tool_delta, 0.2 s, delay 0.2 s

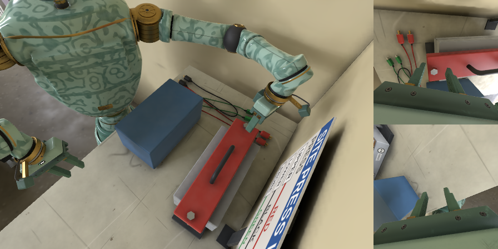R -325 612 228, 38 92 2, -81 34 -47, 40. L 241 554 365, -15 98 -9, -74 -18 -65, 50. Base. Camera 742, 3 84 54, 100 -3 0

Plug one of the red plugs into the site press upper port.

R500500500 L544409533512497484489 B500500500
